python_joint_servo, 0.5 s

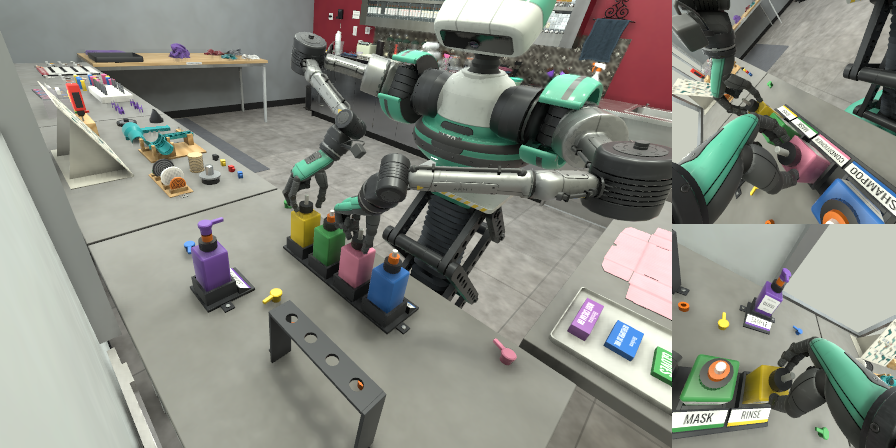R joints 118 53 -123 133 53 -80 110, 430 -174 150, 0 0 -100, 91 -41 0, 43, tips 15 18 125, 24 76 125, 6 76 125, -10 40 61, -22 40 55. L joints 96 36 -99 95 121 -60 -60, 437 14 148, -1 2 -100, 31 95 1, 42, tips 15 -18 124, 24 -76 125, 6 -76 125, -10 -41 62, -21 -40 56. Torso joints 269. Base. Camera 901 392 561, -61 -59 -53, -73 68 8
right.servo_j([2.052, 0.920, -2.145, 2.316, 0.922, -1.399, 1.925])
right.gripper.move(0.043)
right.move_thumb(0.015, 0.018, 0.125)
right.move_index(0.024, 0.076, 0.125)
right.move_middle(0.006, 0.076, 0.125)
right.move_ring(-0.010, 0.040, 0.061)
right.move_little(-0.022, 0.040, 0.055)
left.servo_j([1.676, 0.626, -1.730, 1.657, 2.110, -1.045, -1.040])
left.gripper.move(0.042)
left.move_thumb(0.015, -0.018, 0.124)
left.move_index(0.024, -0.076, 0.125)
left.move_middle(0.006, -0.076, 0.125)
left.move_ring(-0.010, -0.041, 0.062)
left.move_little(-0.021, -0.040, 0.056)
torso.move(0.269)
base.move(0.000, 0.000, 0.000)

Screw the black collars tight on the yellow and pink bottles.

right.servo_j([2.131, 1.209, -2.248, 2.311, 0.998, -0.828, 0.944])
right.gripper.move(0.044)
right.move_thumb(0.015, 0.017, 0.125)
right.move_ring(-0.010, 0.040, 0.065)
right.move_little(-0.021, 0.040, 0.059)
left.servo_j([1.944, 0.725, -2.037, 2.016, 1.484, -0.603, 0.252])
left.move_ring(-0.010, -0.041, 0.065)
left.move_little(-0.021, -0.039, 0.059)
torso.move(0.270)
